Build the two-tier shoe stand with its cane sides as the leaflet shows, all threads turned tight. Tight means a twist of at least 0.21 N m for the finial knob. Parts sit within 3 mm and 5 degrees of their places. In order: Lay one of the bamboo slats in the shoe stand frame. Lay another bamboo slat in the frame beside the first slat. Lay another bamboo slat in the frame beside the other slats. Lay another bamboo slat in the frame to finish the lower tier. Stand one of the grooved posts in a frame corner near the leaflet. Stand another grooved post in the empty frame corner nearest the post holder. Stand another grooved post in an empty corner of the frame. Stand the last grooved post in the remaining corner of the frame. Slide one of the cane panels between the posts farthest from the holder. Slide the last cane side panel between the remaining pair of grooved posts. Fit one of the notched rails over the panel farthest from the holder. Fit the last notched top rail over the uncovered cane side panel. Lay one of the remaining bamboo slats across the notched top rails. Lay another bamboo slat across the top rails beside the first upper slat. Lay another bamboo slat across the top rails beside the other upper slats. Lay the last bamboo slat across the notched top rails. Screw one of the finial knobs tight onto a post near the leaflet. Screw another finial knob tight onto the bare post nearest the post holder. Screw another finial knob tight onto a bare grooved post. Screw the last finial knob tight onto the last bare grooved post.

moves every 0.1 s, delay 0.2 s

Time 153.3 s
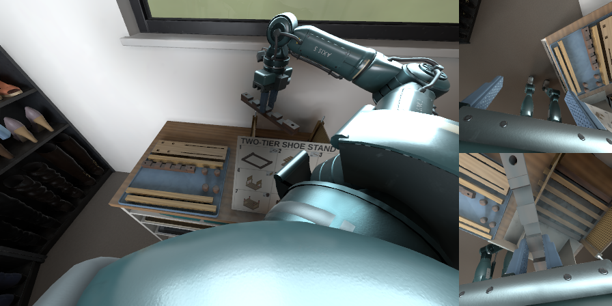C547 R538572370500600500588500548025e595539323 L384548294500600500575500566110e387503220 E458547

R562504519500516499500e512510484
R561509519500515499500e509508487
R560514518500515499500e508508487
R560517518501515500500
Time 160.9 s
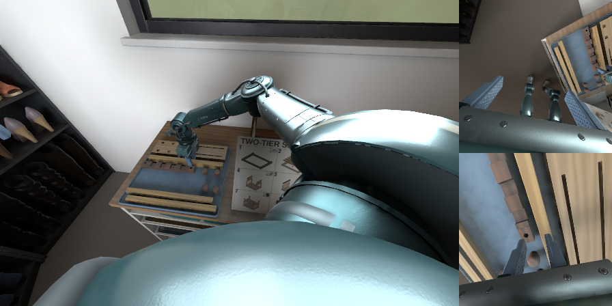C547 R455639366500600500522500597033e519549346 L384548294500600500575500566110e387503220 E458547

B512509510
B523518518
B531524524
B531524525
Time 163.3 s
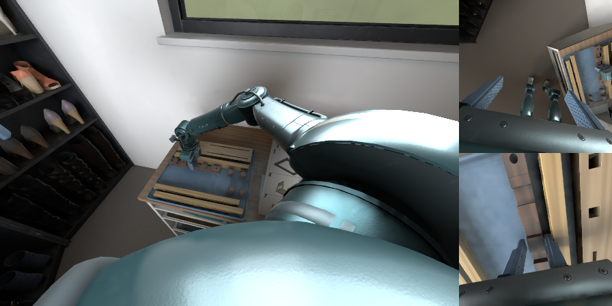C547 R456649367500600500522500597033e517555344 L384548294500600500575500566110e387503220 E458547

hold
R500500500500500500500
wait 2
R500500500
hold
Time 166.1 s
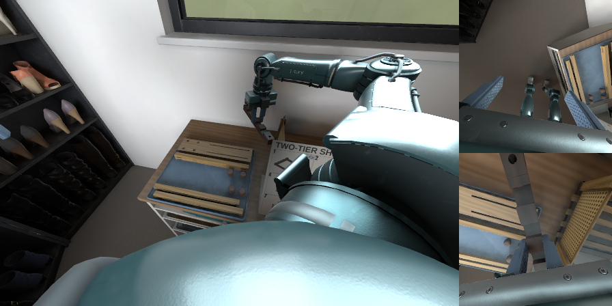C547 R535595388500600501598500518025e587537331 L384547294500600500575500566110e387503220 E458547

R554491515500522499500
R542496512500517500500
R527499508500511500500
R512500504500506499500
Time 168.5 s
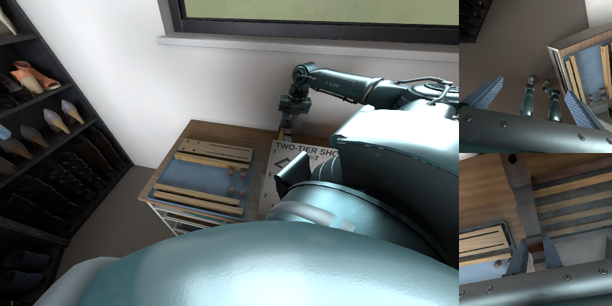C547 R562603385500600500597500477025e598542319 L384548294500600500575500566110e387503220 E458547

hold
R501500500
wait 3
R500509499
R500518499
R500518500
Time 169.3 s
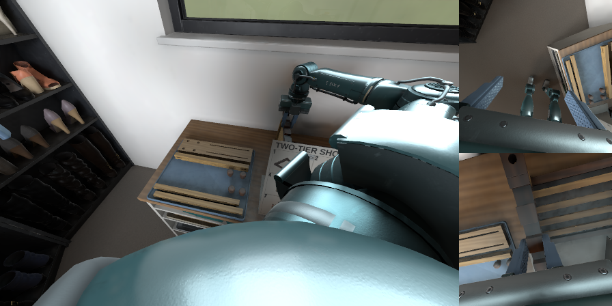C547 R562604385500600500597500477025e598542319 L384548294500600500575500566110e387503220 E458547

R500513500
R500506500
hold
R500500500
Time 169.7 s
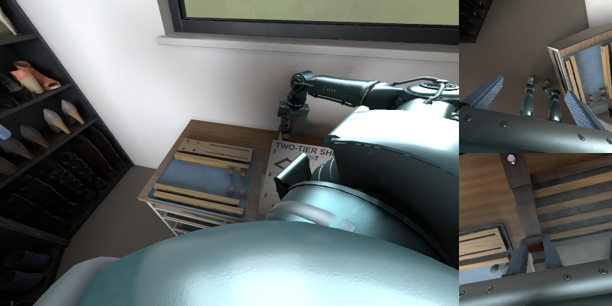C547 R562611385500600500597500477025e598542320 L384548294500600500575500566110e387503220 E458547

hold
R500500500500500500513
hold
hold
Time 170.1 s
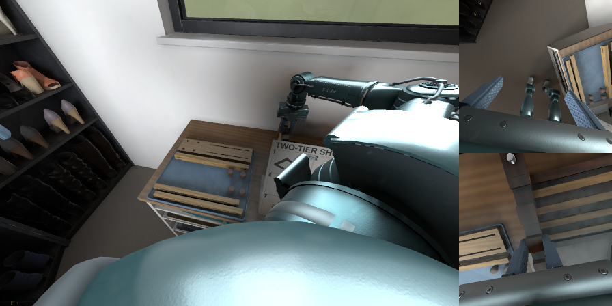C547 R562611385500600500597500477031e598542320 L384548294500600500575500566110e387503220 E458547

hold
R500499500
R499489500
R494479499500497500493
R477477496500488500500
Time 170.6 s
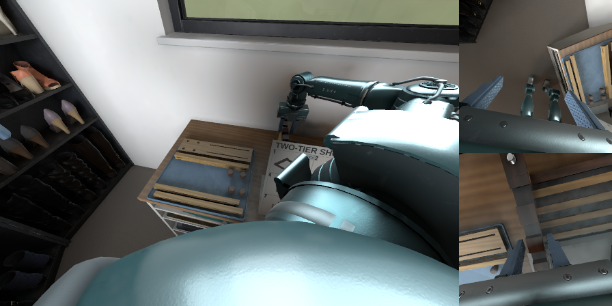C547 R562610385500600500597500477038e598542320 L384548294500600500575500566110e387503220 E458547

R460483494500479500500
R449499493500473500500
R444514491500471500500
R444524491500471500500
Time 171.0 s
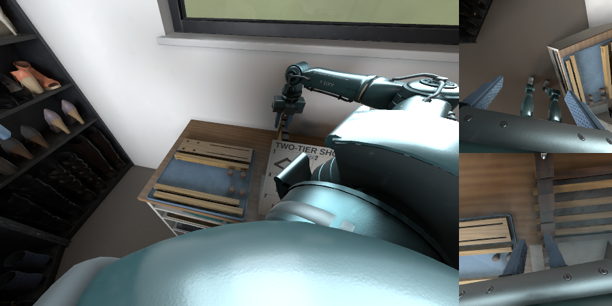C547 R547603383500600501600500505031e594540324 L384548294500600500575500566110e387503220 E458547

R445528492500471500500e467491527
R445529491500471500500e461492528
R445528491500472500500e458495526
R446529492500472500500e455499524
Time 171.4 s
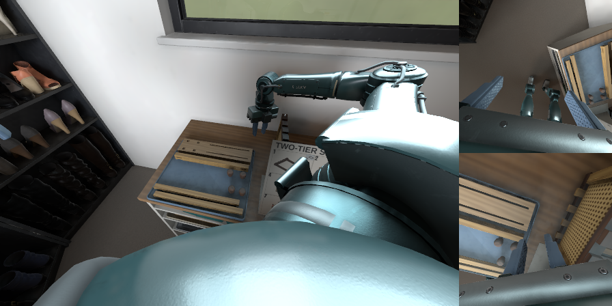C547 R526613380500600500591499542031e580537336 L384548294500600500575500566110e387503220 E458547

R446528493500471501500e451504522
R445528492500471501500e450507518
R446528492500472501500e448510513
R448527492500473500500
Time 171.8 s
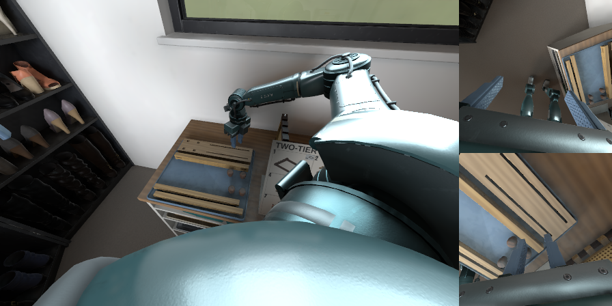C547 R502625376500600500564500576031e558538346 L384548294500600500575500566110e387503220 E458547

R453524493501475500500
R464518495501481501500
R478511497500488501500
R489505499
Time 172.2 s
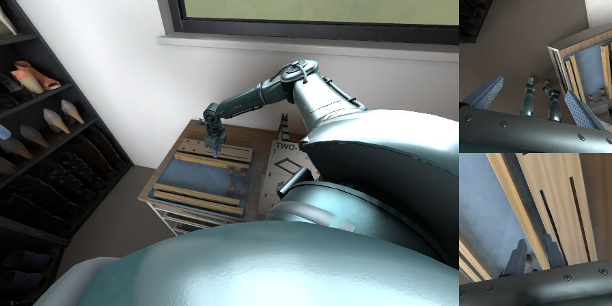C547 R480636373501600500530499595031e539543349 L384548294500600500575500566110e387503220 E458547

hold
hold
hold
hold
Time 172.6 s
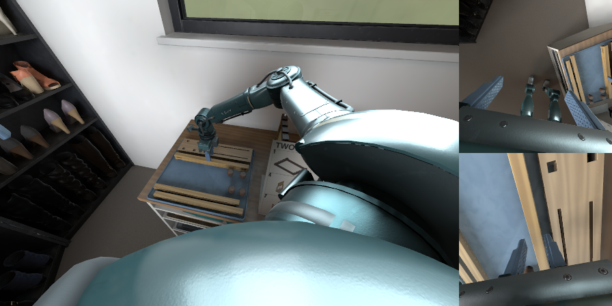C547 R476638372500600500524500597031e536545349 L384548294500600500575500566110e387503220 E458547

R501509501
R500518501
R500521500
R500517500
R500510501
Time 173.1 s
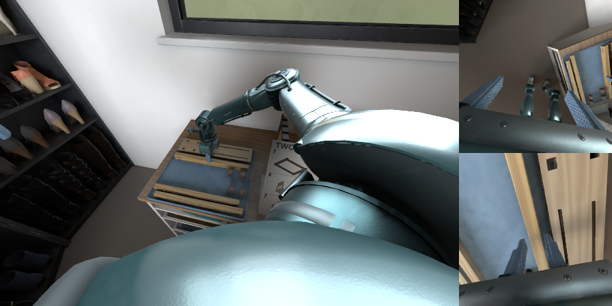C547 R476644373500600500524500597031e534548348 L384548294500600500575500566110e387503220 E458547

hold
hold
R500499499501500500468
hold
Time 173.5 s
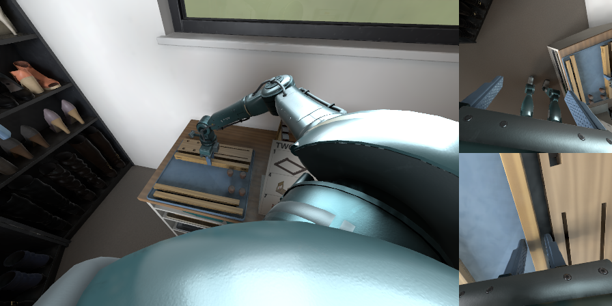C547 R476647373500600500524500597031e533550348 L384548294500600500575500566110e387503220 E458547

R500500500
hold
hold
hold
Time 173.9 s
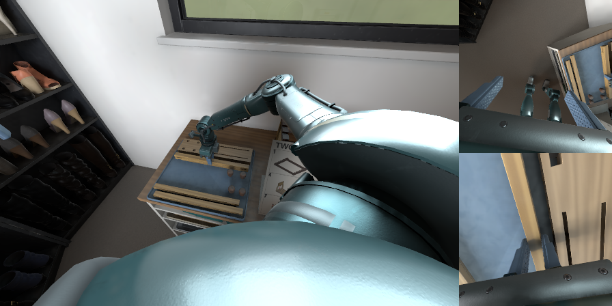C547 R476647373500600501524499597021e533549348 L384548294500600500575500566110e387503220 E458547

R502489501
R504477502
R513463504
R522454506
R531451509
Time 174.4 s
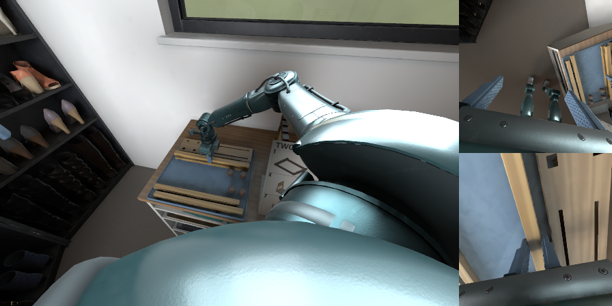C547 R477640373500600501524499597021e539544349 L384548294500600500575500566110e387503220 E458547

R536452510e540476495 Le500500499
R537452511
R538452511
R541456512
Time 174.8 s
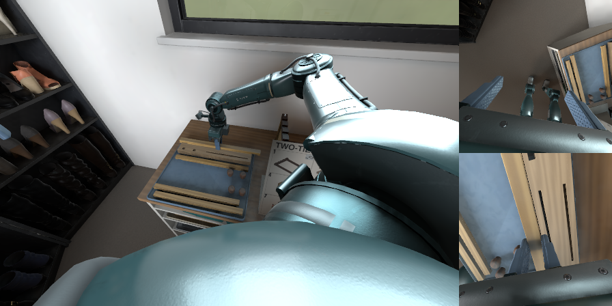C547 R491619377499600501524499597021e556534346 L384548294500600500575500566110e387503220 E458547

R545461513
R551473515
R556484517
R559492518
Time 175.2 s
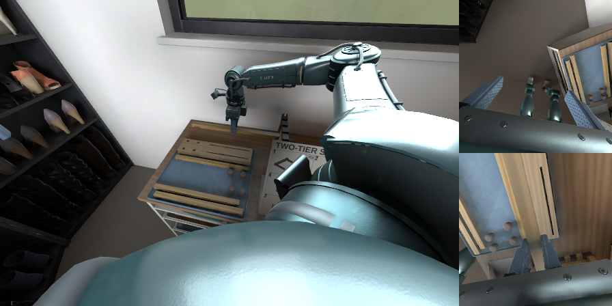C547 R509601382499600501524499597021e573532340 L384548294500600500575500566110e387503220 E458547

R559495518
R558496517
R559496518
R559496518
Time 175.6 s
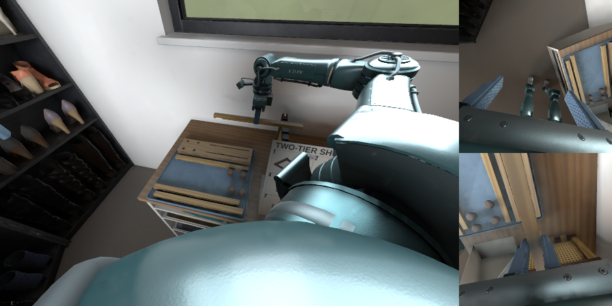C547 R538598390499600501524500597021e586536332 L384548294500600500575500566110e387503220 E458547

R558496518
R555496517
R550497515
R537498511
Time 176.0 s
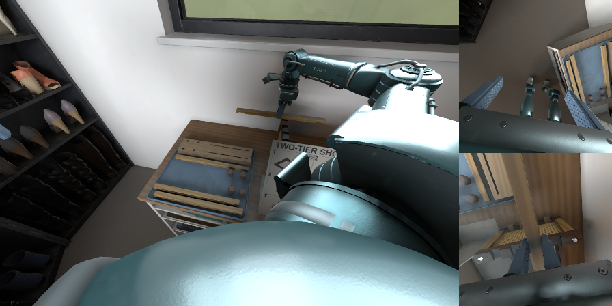C547 R561596397499600500524500597021e591538327 L384548294500600500575500566110e387503220 E458547

R524498507
R511499504
hold
R499500500500500500500
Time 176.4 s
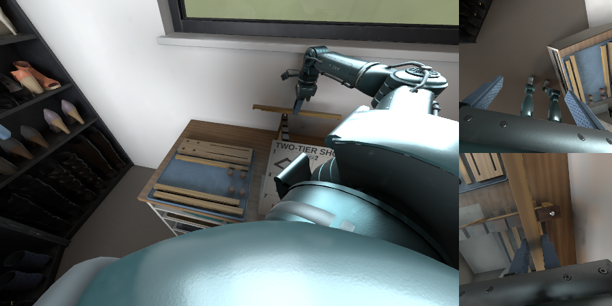C547 R576595401500600501524500597021e591538327 L384548294500600500575500566110e387503220 E458547

hold
R502500499
R512502497
R525504495501500500500
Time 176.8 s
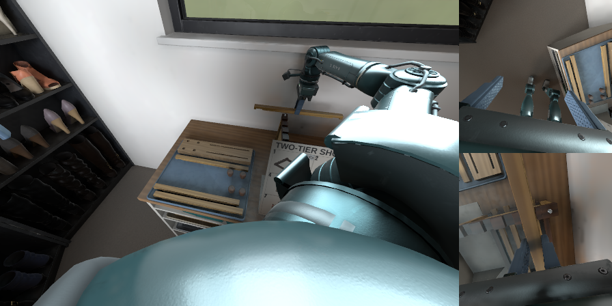C547 R575595401500600501524500597021e591538327 L384548294500600500575500566110e387503220 E458547

R541507492
R553510488502500500500
R555512487502500499500
R550512489503500499500
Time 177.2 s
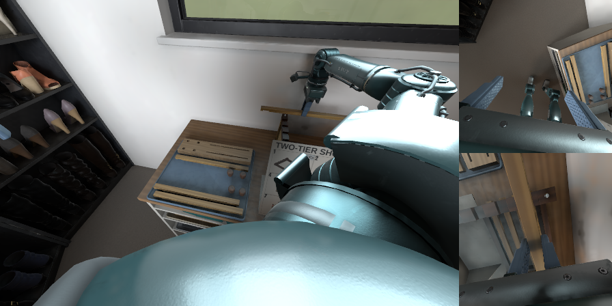C547 R589598398499600502524499597021e597541321 L384548294500600500575500566110e387503220 E458547

R532513494504500499500
R515514497505500498500
R504511499508500497500e510509484
R500507500510500498500
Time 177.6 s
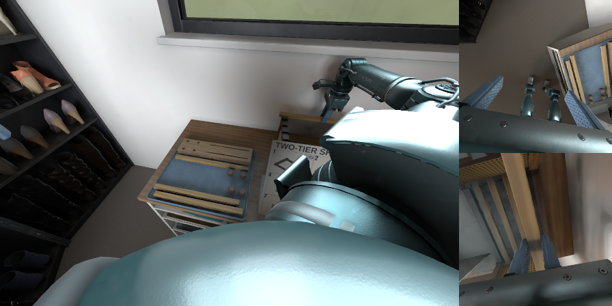C547 R607604394501600507524493597021e601543315 L384548294500600500575500566110e387503220 E458547

R499505500507500499500
R500505500502500500500
hold
R499501500
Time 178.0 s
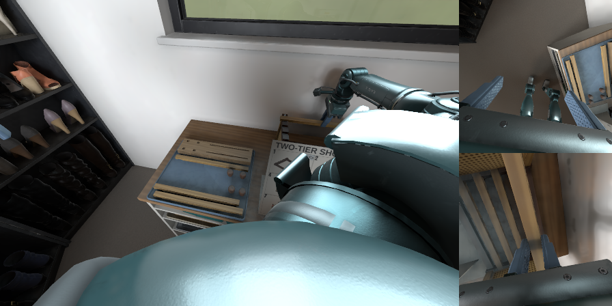C547 R607607394504598517523482596021e605545310 L384548294500600500575500566110e387503220 E458547

R499501499
R500500497
R500500497
R499500498
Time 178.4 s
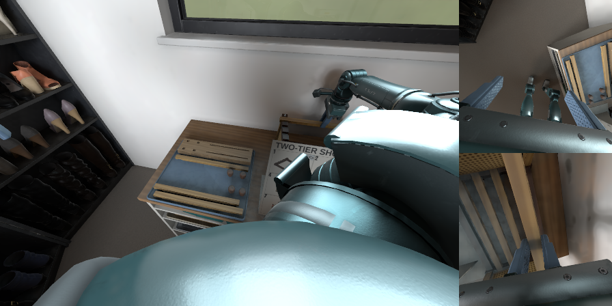C547 R607608394504598517523482596021e605545309 L384548294500600500575500566110e387503220 E458547

R499501499499500500500
R500501499497500501500
R501502500494500501500
R501503501491500502500
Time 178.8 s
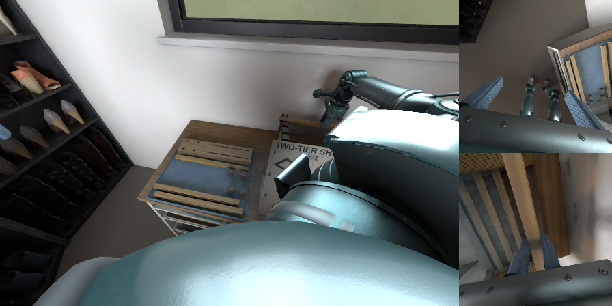C547 R607608393503599516523484596021e604545310 L384548294500600500575500566110e387503220 E458547

R500504501490500502500
R500503501491500501500
R500502501495500501500
R500502500
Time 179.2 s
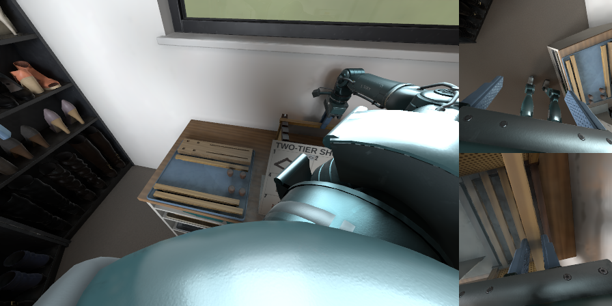C547 R607609393500600503524497597021e599542318 L384548294500600500575500566110e387503220 E458547

R500502500500500500500
R500502500
hold
hold
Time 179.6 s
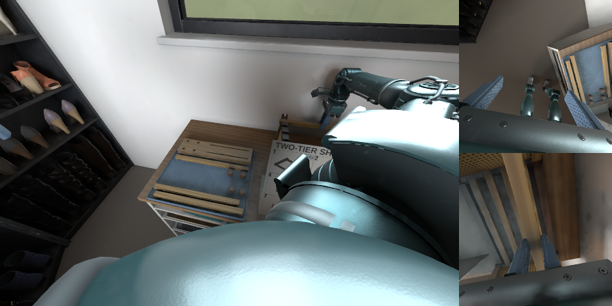C547 R607610393499600500524500597021e598542320 L384548294500600500575500566110e387503220 E458547

R500500501
R500498501
R500497500
R499498500
hold
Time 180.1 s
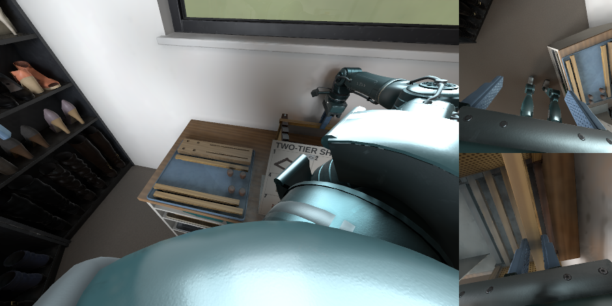C547 R607609393500600500524500597021e598542319 L384548294500600499575500566110e387503220 E458547

R500501501
R500502500
R500503500
hold
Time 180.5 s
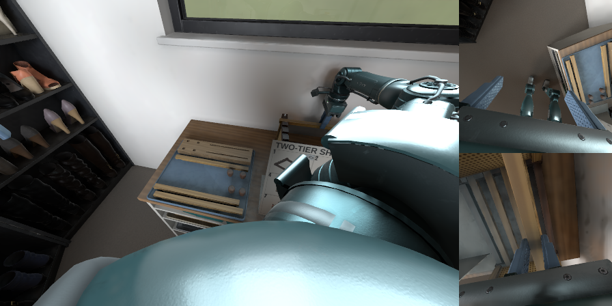C547 R607610393499600500524500597021e598542320 L384548294500600500575500566110e387503220 E458547

R500503500
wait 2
R500500500
R501498500
R501497500
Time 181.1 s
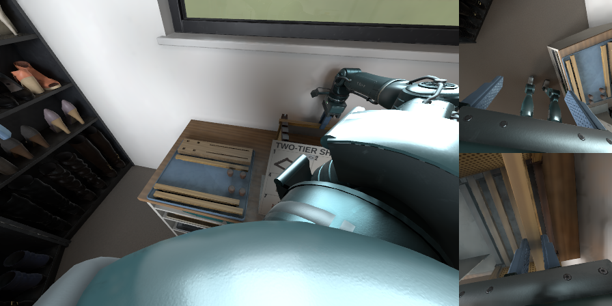C547 R607610393499600500524500597021e598542320 L384548294500600500575500566110e387503220 E458547

R501498500
R501500500
R501502500
R500502500
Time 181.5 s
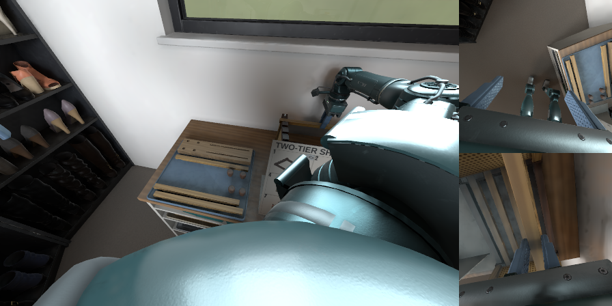C547 R607609393500600500524500597021e598542320 L384548294500600500575500566110e387503220 E458547

R500502500
R500502500
hold
hold
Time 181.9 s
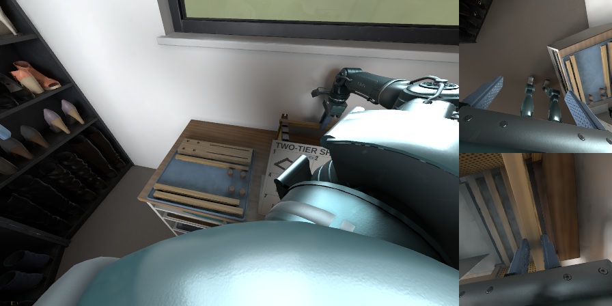C547 R607610393499600500524500597021e598542320 L384548294500600500575500566110e387503220 E458547

R501500500
R501498500
R500497500
hold
R499500500
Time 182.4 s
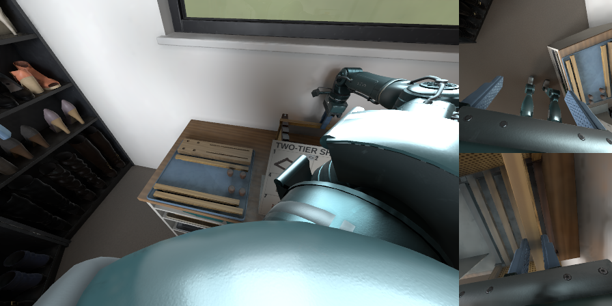C547 R607609393500600500524500597021e598542319 L384548294500600500575500566110e387503220 E458547

R499502500
R500503500
R500502500
R500502500
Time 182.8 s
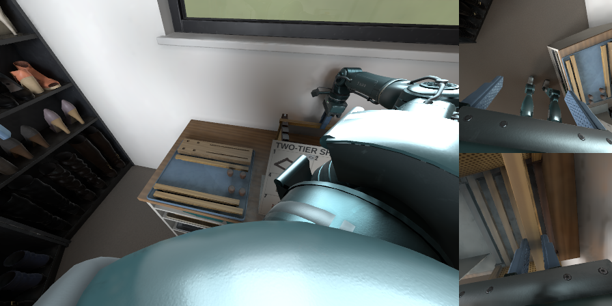C547 R607610393499600500524500597021e598542320 L384548294500600500575500566110e387503220 E458547

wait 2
R500500500
R500498500
R499497501
R498498501
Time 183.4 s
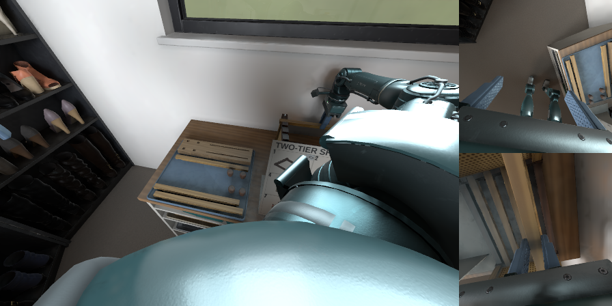C547 R607610393500600500524500597021e598542319 L384548294500600499575500566110e387503220 E458547

hold
R499502500
R500503500
R500502500
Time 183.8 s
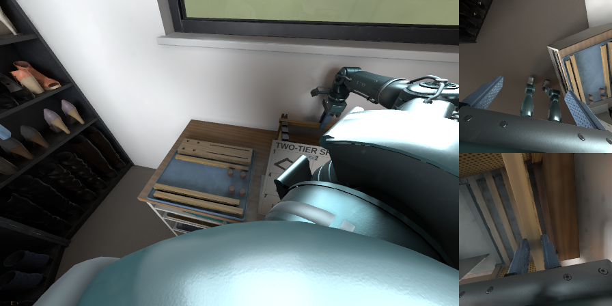C547 R606610393500600500524500597021e598542320 L384548294500600500575500566110e387503220 E458547

R500502500
hold
R500503500
hold
hold
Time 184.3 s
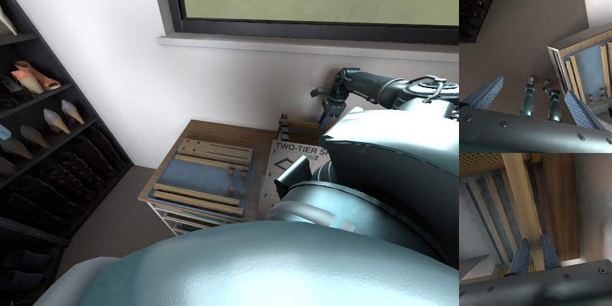C547 R606610394500600501524500597021e598542320 L384548294500600500575500566110e387503220 E458547

R501497500
R501492500500500501500
R501487500501500501500
R501486500503500501500
R501491500506500500500
R501497501508500498500e511508484
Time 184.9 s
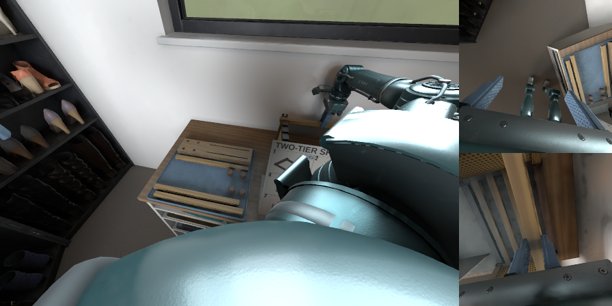C547 R607605393498600502524498597021e599542318 L384548294500600500575500566110e387503220 E458547

R500502501509500498500
R500505500510500498500
R500506500507500499500
R500506500
